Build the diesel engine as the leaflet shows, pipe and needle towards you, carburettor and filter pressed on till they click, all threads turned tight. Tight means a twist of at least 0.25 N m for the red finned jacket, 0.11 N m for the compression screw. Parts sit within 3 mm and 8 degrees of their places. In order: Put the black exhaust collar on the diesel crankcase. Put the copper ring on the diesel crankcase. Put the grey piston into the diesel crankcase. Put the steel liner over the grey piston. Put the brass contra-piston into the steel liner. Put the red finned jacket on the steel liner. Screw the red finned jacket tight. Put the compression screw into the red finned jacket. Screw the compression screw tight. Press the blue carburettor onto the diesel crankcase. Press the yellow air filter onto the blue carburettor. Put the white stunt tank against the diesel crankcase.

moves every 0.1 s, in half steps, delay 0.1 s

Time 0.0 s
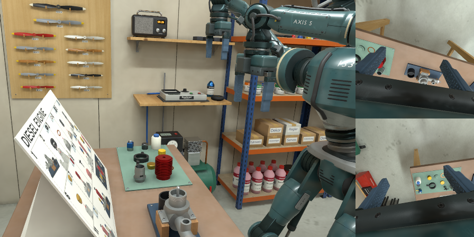C515 R538511522500600501537501407110e582466582 L550535429499600500536500407110e609492384

hold
B501499500
B504495499
B509490498
B513486498
B517481497
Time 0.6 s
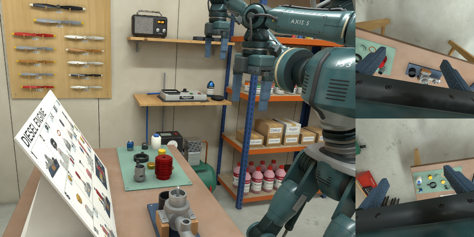C515 R536510524500600501536501407110e580466583 L548535431499600500536501407110e607492385

B520477496
B523473495
B526470495
B529467495
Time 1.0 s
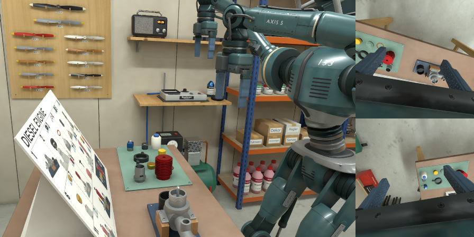C515 R525511531500600501535501406110e569466590 L536535438499600500535500406110e594492392

B531466494
B532464494
B533463494
B533462494
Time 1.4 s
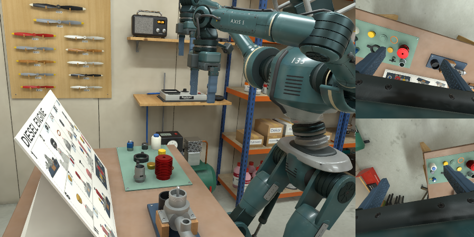C515 R508511542500600501534501406110e553466600 L517535449499600500534500406110e575492402

B533463494
B532464494
B530466494
B528468494
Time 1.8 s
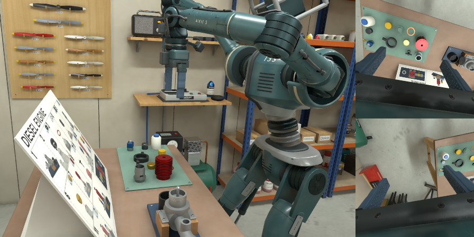C515 R489511555500600501532501405110e536466612 L497535462499600500532500405110e554492413

B526470495
B524473496
B520477496
B516482497
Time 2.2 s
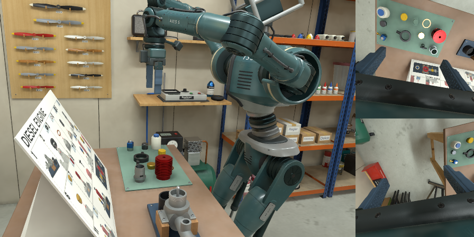C515 R475511566500600500531500405110e522466622 L481535472499600500530500405110e537492423

B512486498
B509490498
hold
hold
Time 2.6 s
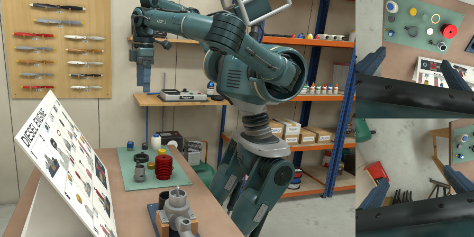C515 R468511571500600501530500405110e516466627 L473535478499600500530500404110e529492428

hold
hold
hold
hold
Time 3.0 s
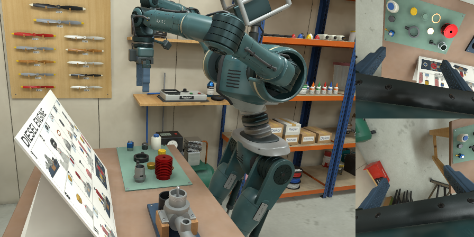C515 R468511571500600501530501405110e516466627 L473535478499600500530500404110e529492428

hold
hold
L500502500500498500500
L498506500500492500500
L498516500500484500500
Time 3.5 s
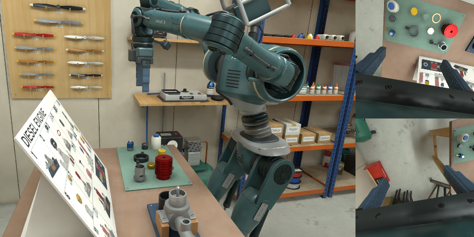C515 R468511571500600501530501405110e516466627 L473535478499600500530500405110e528492428

L498526500500474500500e495518497
L496536499498462500500e491528496
L496544499498452500500e491530496
L498552501500446500500e493532494
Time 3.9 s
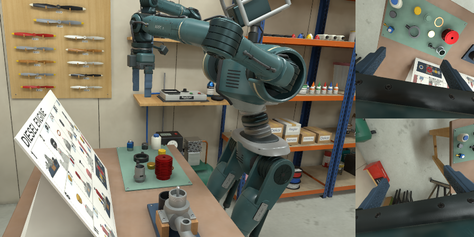C515 R468511571500600501530501405110e516466627 L472541478500600500548500412110e527496427

L498556501500442500500e493536494
L500556502500440500500e493536494
L501556504500438500500e493540494
L501554504500440500500e495538495
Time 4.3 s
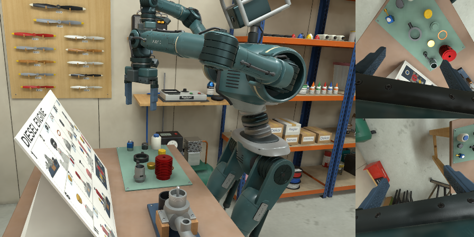C515 R467511571500600501530501405110e516466627 L472552478500600499580500440110e526503426

L503550503500446500500e497534495
L503542503500452500500e499528496
L503534503500460502500e499524498
L503526503500470500500e499522498
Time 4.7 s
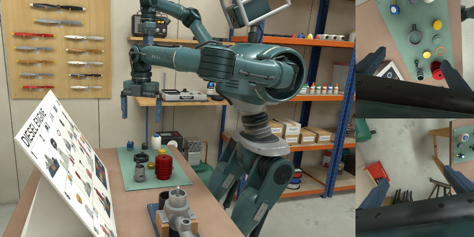C515 R467511571500600501530501405110e516466627 L472563479500600500597500478110e525511425

L503518503500482500500e501516496
L502508500500492500500e500502500
L500502500e500500500
hold
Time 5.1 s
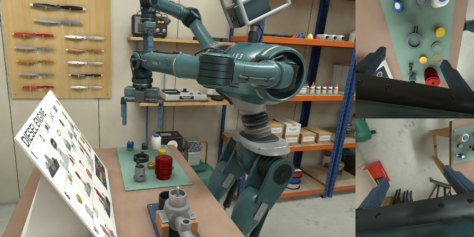C515 R468511571500600501530501405110e516466627 L473568479500600500600500493110e525514425

hold
L500504500500500500478
L500516500500498500500
L500534500500496500500
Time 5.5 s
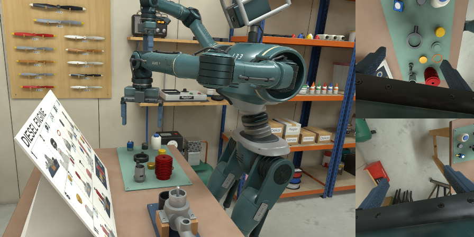C515 R468511571500600501530501405110e516466627 L472568479500600500600500493109e525514425

L500558498500494500500
L500572498500492500500
L500574500500492500500
L498568500500492500500e500528502
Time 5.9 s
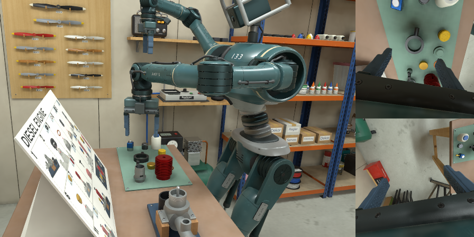C515 R468511571500600501530501405110e516466627 L472579479500600500600500498088e524520425

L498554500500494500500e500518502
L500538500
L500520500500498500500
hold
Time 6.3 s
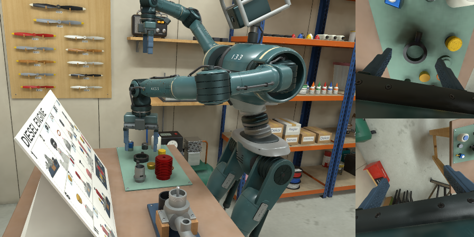C515 R467511571500600501530501405110e516467627 L472591479501600500600500502088e524525426

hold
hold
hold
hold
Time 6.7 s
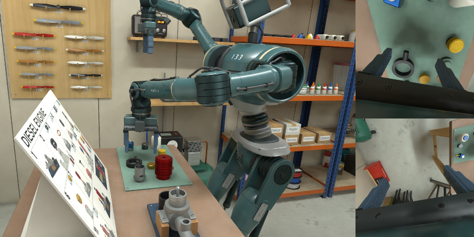C515 R468511571500600501530501405110e516467627 L472592479500600500600500503088e524525426

hold
L498492493500494500500
L494484484500486500500
L488482468500480502500
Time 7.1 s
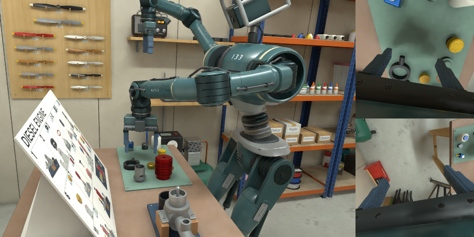C515 R467511571500600501530501405110e516467627 L472591478500600500600500504088e524525426

L484484457500474500500
L483486452500472500500
L484492457500476500500
L488500468500480500500
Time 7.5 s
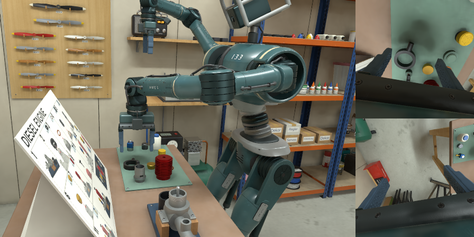C515 R468511571500600501530501405110e516467627 L469588470500600500598500522088e527524423

L491506479500486500500
L497506489
hold
hold
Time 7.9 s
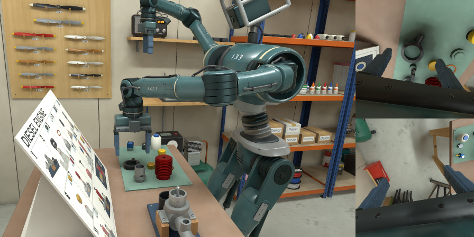C515 R467511571500600501530501405110e516467627 L467588465500600500595500532088e528524421

hold
L499504498500500500480
L497508495
L496512493
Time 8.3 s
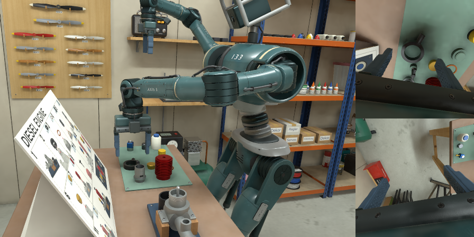C515 R468511571500600501530501405110e516467627 L467589464500600500595500532082e528524421

L498516493
L499520496
L499522498
L500522500
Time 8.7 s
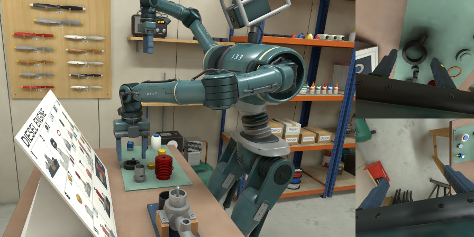C515 R468511571500600501530501405110e516467627 L466592463500600500595500532068e528526421

L500522500
L500520500
L500516500
L500514500
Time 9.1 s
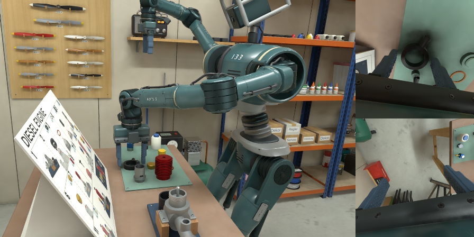C515 R468511571500600501530501405110e516467627 L466597463500600500595500532068e528528422

L500510500
hold
L500502500
hold
hold
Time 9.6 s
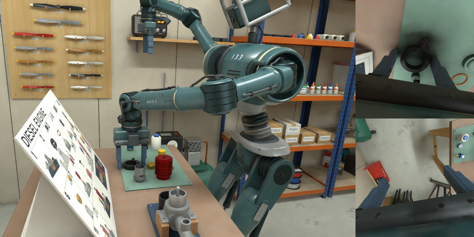C515 R468511571500600501530501405110e516467627 L466599463500600500595500532068e528530422

L500500500500500500460
L500498500500500500460
L500498500500500500460
L500500500500500500460
L500500500500500500490
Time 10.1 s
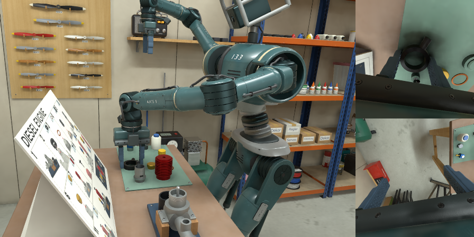C515 R468511571500600501530501405110e516467627 L466599463500600500595500532052e528529422

L500500500500500500490
L500498500500500500490e498494501
L500486500e498484500
L500468500
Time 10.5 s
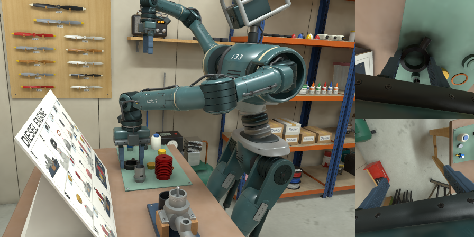C515 R467511571500600501530501405110e516466627 L466598463500600500595500532051e528529422

L500450498500502500500
L504438491500506500500
L515440467500518500500
L527450443500530500500
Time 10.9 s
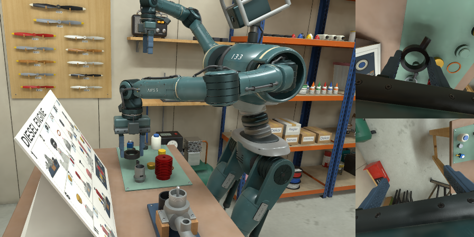C515 R467511572500600501530501405110e516466627 L467587462500600500596500528051e529524420

L535458426500536500500
L536466423500538498500
L536468423500538498500e555484460
L536472423500536500500e559482463
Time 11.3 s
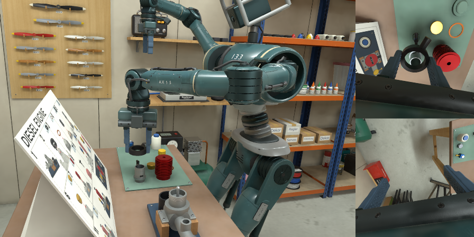C515 R468511571500600501530501405110e516466627 L474578446500600500600500502051e539520411

L537476421500536500500
L537478419500538498500
L537476419500538498500
L537480419500538500500
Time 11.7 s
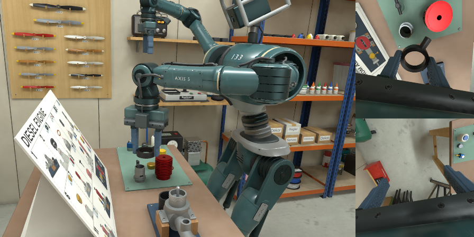C515 R467511571500600501530501405110e516467627 L483573428500600500597500474051e552517404

L539482419500538500500
L539484419500538500500
L537486419500536500500e549490488
L537490419498536500500
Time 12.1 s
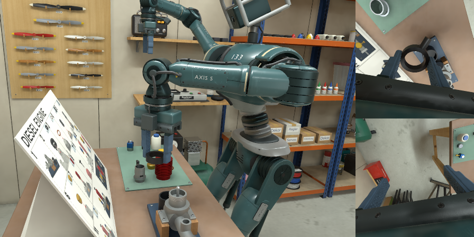C515 R468511571500600501530501405110e516467627 L491569411500600501585500448051e564517399

L538492417498538500500
L537494419500538500500
L533498426500534500500
L531506436500530500500
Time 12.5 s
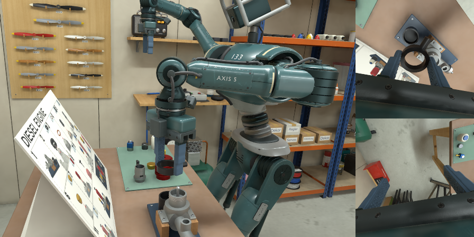C515 R468511571500600501530501405110e516466627 L500567393500600500568500427051e574517397

L523514452500524500500
L514522469500516500500
L508526484498508500500
L503526495
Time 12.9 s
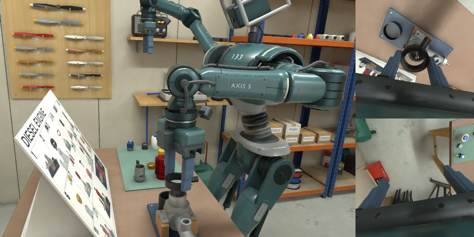C515 R468511571500600501530501405110e516466627 L504571384500600500556500417051e578518397

L500516500
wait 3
L500500500
L499502498
L499506496
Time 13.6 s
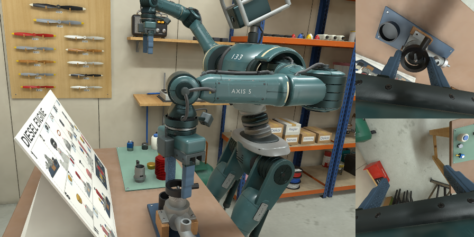C515 R468511571500600501530501405110e516466627 L504574383500600500556500417051e578519397

L501508496
L502510499
L502512500
L500500500
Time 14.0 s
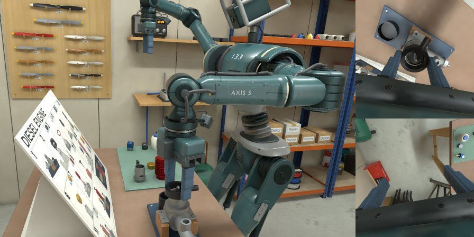C515 R468511572500600501530501405110e516466627 L504575383500600500556500417051e578519397

hold
hold
hold
hold
hold
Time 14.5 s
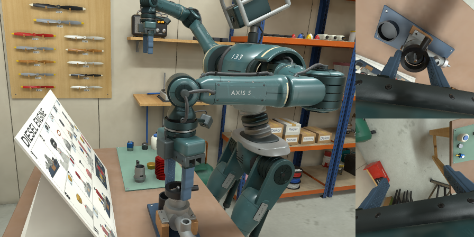C515 R468511571500600501530501405110e516466627 L504575383500600500556500417051e578519397

hold
L500502500
L502504500
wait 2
L502504499
hold
L502506499
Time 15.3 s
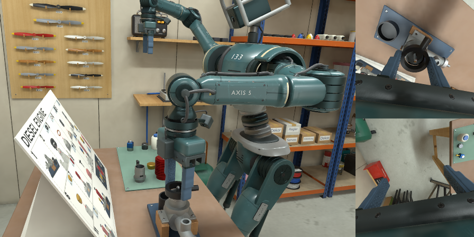C515 R468511572500600501530501405110e516466627 L504575383500600500556500417051e578519397

L500504500
L500506500
L500508500
L500510500
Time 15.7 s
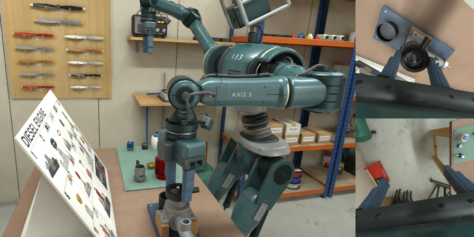C515 R468511571500600501530501405110e516466627 L504576383500600500556500417051e578520397

L500510500
L500510500
L500510500
L500510500
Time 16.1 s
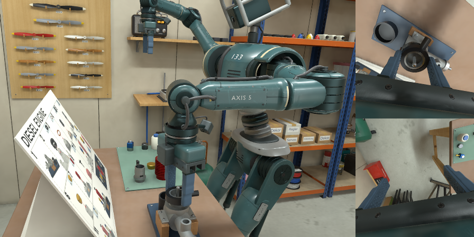C515 R468511571500600501530501405110e516466627 L504578383500600500556500417051e578520397

L500510500
L500510500
L500508500
L500508500
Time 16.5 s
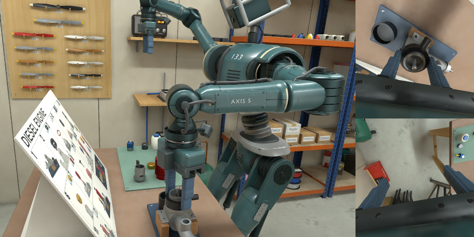C515 R468511571500600501530501405110e516466627 L504580383500600500556500417051e578521397

L500510502
hold
L500500500
hold
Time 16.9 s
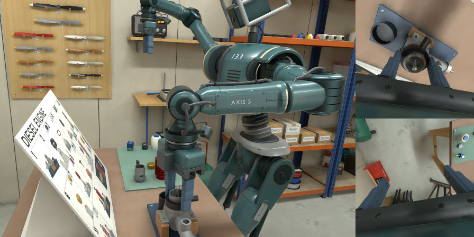C515 R468511572500600500530501405110e516466627 L504581383500600499556499417051e578521397

hold
hold
hold
hold
L500502500500500500513
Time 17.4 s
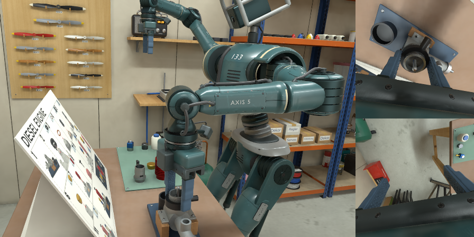C515 R468511571500600501530501405110e516466627 L504581383500600500556500417051e578521397

hold
hold
hold
L500496500
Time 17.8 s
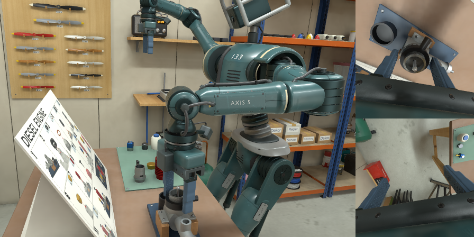C515 R467511571500600501530501405110e516466627 L504581383500600500556500417064e578521397

L500484500
L505470505
L517468523500496500500
L528472542500490500500
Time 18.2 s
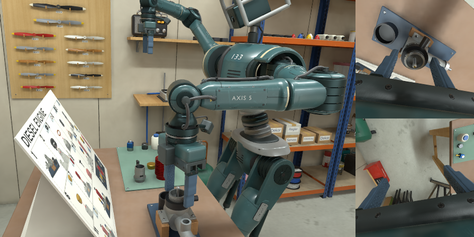C515 R467511571500600501530501405110e516466627 L505577384500600500556500417064e579520397

L526478569502486500500
L516482591502484500500
L503488602500484500500
L495492602500484498500
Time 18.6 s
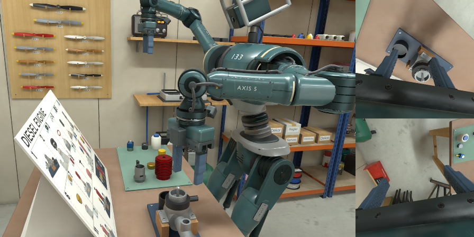C515 R468511571500600501530501405110e516466627 L510572400499600500565500424064e585520397

L488496602502482499500
L484500601502482500500e460494502
L483504601500482500500e453494505
L483506601500484500500e444496508
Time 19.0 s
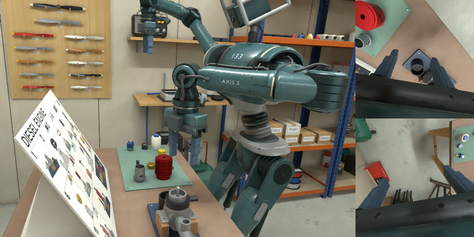C515 R468510571500600501530501405110e516466627 L507572422500600500574500433064e579519397

L481510598500484498500e435500510
L478514595500482498500e428504515
L478522595502482500500e427504521
L478532594502482500500
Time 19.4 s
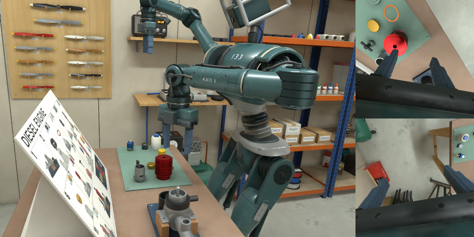C515 R467511571500600501530501405110e516466627 L502574443500600499582499443064e565519399

L480542588500482500500
L481554576500484500500
L486560554500486500500
L491558535502488500500
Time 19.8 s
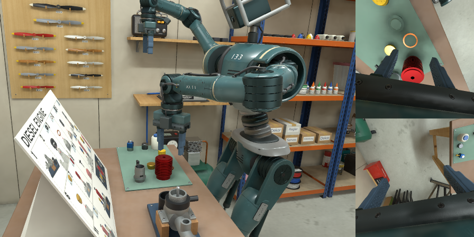C515 R467511572500600501530501405110e516466627 L498585461501600500588499453064e549522405

L496548517501490502500
L499536506500494502500
L500518502
hold
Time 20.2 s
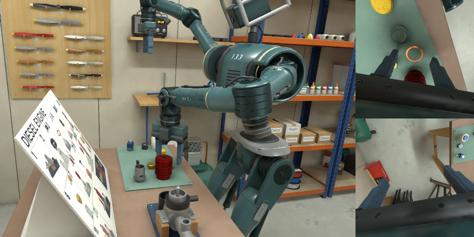C515 R468511571500600501530501405110e516466627 L497594465500600500591500459064e545528408

hold
L500500498500500500486
L499504498
L498510500
L500512500
